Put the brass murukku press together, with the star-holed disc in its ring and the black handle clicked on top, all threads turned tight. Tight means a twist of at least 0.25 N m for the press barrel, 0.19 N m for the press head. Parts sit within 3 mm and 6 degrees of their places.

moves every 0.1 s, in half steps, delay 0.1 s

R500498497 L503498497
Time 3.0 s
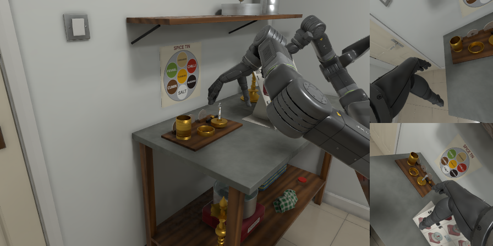C523 R598565535500600500406500533096t515488623i521606624m504606625r487607622l472604602e671564565 L538571465500600500595500467096t515512623i521394624m504394625r487393622l472396602e558547381

R503492497 L503492497
R504480496501500501500e490496501 L504480496501500501500e501490501
R507464496e487484501 L504464496e507476501
R507452496e487472501 L506450494e513462501
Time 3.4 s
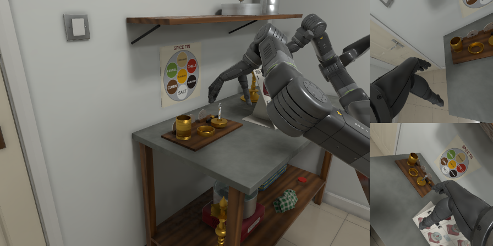C523 R599563535500600500406499533096t515488623i521606624m504606625r487607622l472604602e670564565 L538568464500600500595500467096t515512623i521394624m504394625r487393622l472396602e559546381

R507446496e487464499 L506444494e516456504
R501446496e489462497 L503446497e516456504
R500452497500500500500e493462496 L501454499e514458503
R499456499e499464496 L499458499e513458501
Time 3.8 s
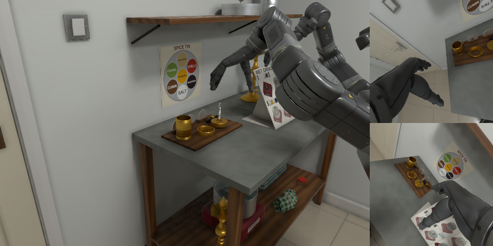C523 R600552535499600500406499533096t515488623i521606624m504606625r487607622l472604602e668557565 L539557464500600500595500467096t515512623i521394624m504394625r487393622l472396602e562538381

R500456497e501462496 L500456497e513458501
R501458496e501462496 L500458497e513458501
R501458496e500464497 L503458497e513460501
R500458497e500464497 L500460497e511460500
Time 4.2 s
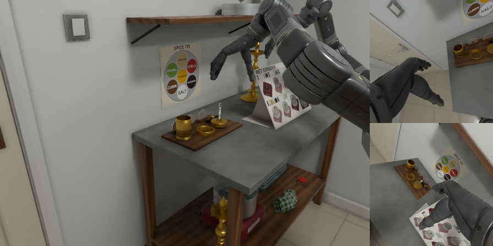C523 R600544535499600500406499533096t515488623i521606624m504606625r487607622l472604602e668549564 L539549464500600500595500467096t515512623i521394624m504394625r487393622l472396602e565529381

R499454499e499462496 L500456497e511458503
R500458497e501462496 L500458497e510458501
R500456497e499462496 L500456497e511456503
R500458497e499464496 L499460499e510458501
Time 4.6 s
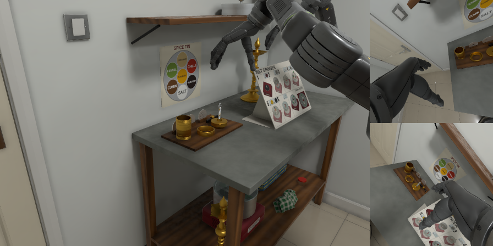C523 R599536535499600500406499533096t515488623i521606624m504606625r487607622l472604602e667541563 L539541464500600500595500467096t515512623i521394624m504394625r487393622l472396602e567521381

R499456499e496464496 L499458499e510458504
R499458499e494466497 L499460499e509460503
R499464499e497468497 L500464497e506462503
R499474499500500500500e499474499 L500476497e503468500
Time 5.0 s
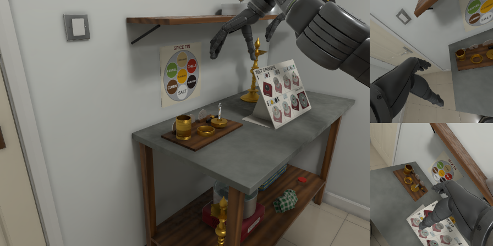C523 R599527535499600500406499533096t515488623i521606624m504606625r487607622l472604602e666534563 L538533464500600500595500467096t515512623i521394624m504394625r487393622l472396602e569512381

Re497492500 L500488497500500500500
R500496497
hold
L501494499500500500500
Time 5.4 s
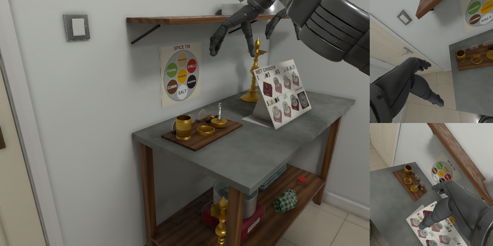C523 R598526536500600500406500533096t515488623i521606624m504606625r487607622l472604602e666531563 L538531465500600500595500467096t515512623i521394624m504394625r487393622l472396602e569508381

hold
hold
B501501500
L501498496 B507506502
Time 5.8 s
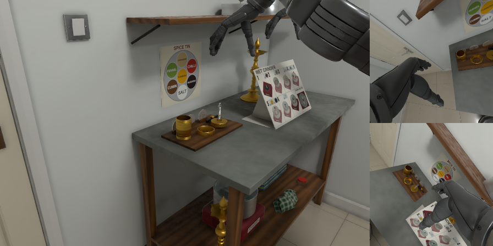C523 R598526535499600500406499533096t515488623i521606624m504606625r487607622l472604602e666531563 L538531465500600500595500467096t515512623i521394624m504394625r487393622l472396602e569508382

B515515504
R493498493500500497500 B524523506
B532531508
R487498493 B539537509
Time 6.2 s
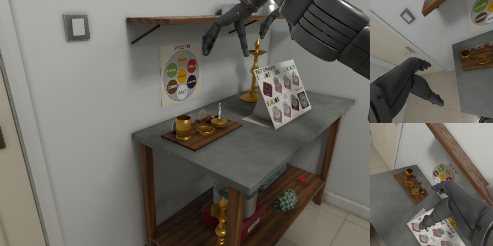C523 R589525530500600500405500532096t515488623i521606624m504606625r487607622l472604602e656531559 L529530459499600500595500469096t515512623i521394624m504394625r487393622l472396602e562508376

B543542510
B545543511
B546545512
B545543511
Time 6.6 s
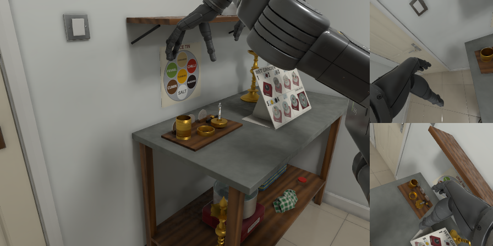C523 R560525516500600500404500528096t515488623i521606624m504606625r487607622l472604602e629531548 L503531443500600500596500472096t515512623i521394624m504394625r487393622l472396602e541508363

B543541511
B538537509
B532532508
B524524506
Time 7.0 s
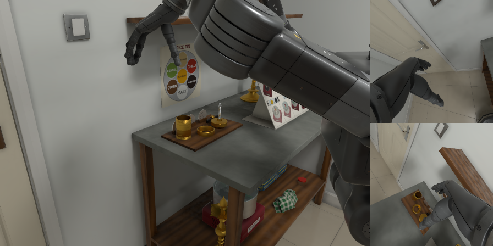C523 R534526502501600500403501526096t515488623i521606624m504606625r487607622l472604602e603531536 L479531427500600500597500475096t515512623i521394624m504394625r487393622l472396602e520508348

B516515504
B508506502
hold
L505496506
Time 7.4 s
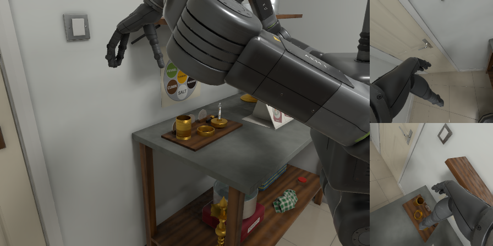C523 R527525497501600500403500524096t515488623i521606624m504606625r487607622l472604602e592531531 L472531421500600500597500476096t515512623i521394624m504394625r487393622l472396602e511508341

hold
hold
hold
hold
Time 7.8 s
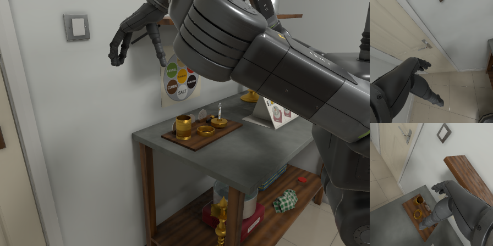C523 R527525498500600500403500524096t515488623i521606624m504606625r487607622l472604602e592531531 L473531422500600500597500476096t515512623i521394624m504394625r487393622l472396602e512508342

hold
hold
hold
hold
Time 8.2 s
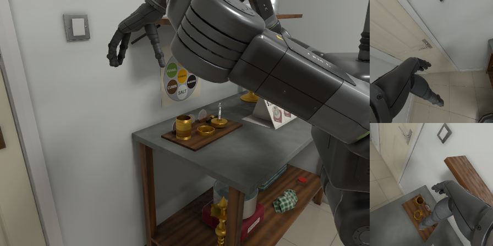C523 R527525498500600500403500525096t515488623i521606624m504606625r487607622l472604602e592531531 L473531422500600500597500476096t515512623i521394624m504394625r487393622l472396602e511508342

hold
hold
Ri501500500m501500500r500484501l500495502
Ri502500500r500456492l502471507
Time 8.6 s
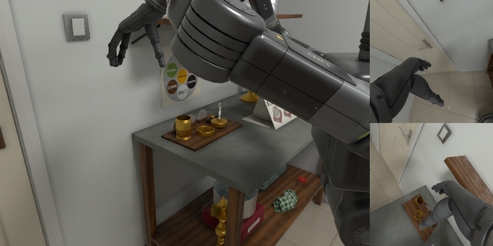C523 R527525498500600500403500524096t515488623i521606624m504606625r487606622l472604602e591531531 L472531422500600500597500476096t515512623i521394624m504394625r487393622l472396602e511508342

Ri502500500m502500500r502438465l506442491
Rr503452448l507442463
Rr502478457l505467455
Rl501493467
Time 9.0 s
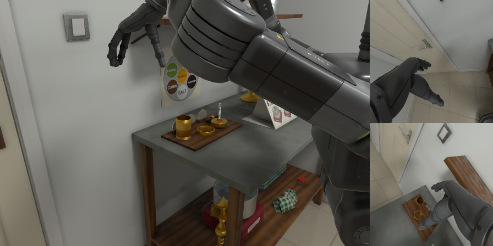C523 R527525498500600500403500525096t515488623i523606624m506606625r490540580l479540582e591531531 L473531422500600500597500476096t515512623i521394624m504394625r487393622l472396602e511508342

Rr500500495l500500489
R502498499t500501500i501495501m500498500r500501496l500500495
R498512507500502500500t500507501i501490501m500493500
R491532521500506500500t500511501i500486501m500488500e532510510
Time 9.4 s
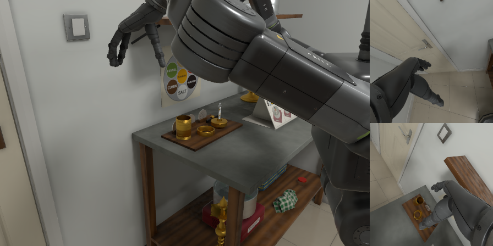C523 R527526498500600500403500525096t515489623i524602625m506605625r490540568l478539561e592531531 L473531422500600500597500476096t515512623i521394624m504394625r487393622l472396602e511508342

R486556536500510500500t500514501i500488500m500488500e542518512
R481570548500514500500t500513500i500489500m500488500e547532515
R476584555500516500500t500512500i500489500m500488500
R474590559501518502500t500513500i500488500m500488500
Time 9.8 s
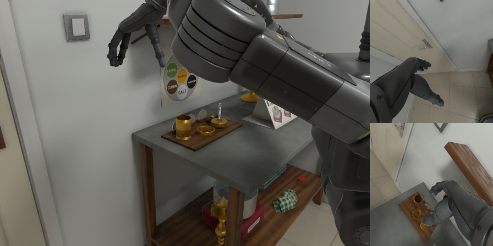C523 R523540508501600500406501533065t515506624i524584626m506588625r490540566l478539560e600537533 L473531422500600500597500476096t515512623i521394624m504394625r487393622l472396602e511508342

R474594562501518502500t500513500i500488500m500488500
R474590562501518502500t500511500i500488500m500488500
R474592562500518500500t500510500i500488500m500488500
R474590562500518500500t500509500i500494500m500488500
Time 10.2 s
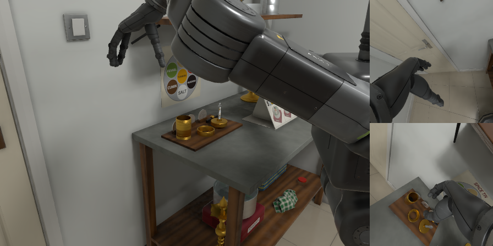C523 R518557519501600500410501543039t515519624i524571626m506575625r490540566l478539560e606542534 L473531422500600500597500476096t515512623i521394624m504394625r487393622l472396602e511508342

R474592562501518502500t500509500i500495500m500495500
R472594563501518502500t500503500m500495500
R474592562501518502500t500503500
R474590562501518502500t500503499i500497499m500496499r500500499l501500499
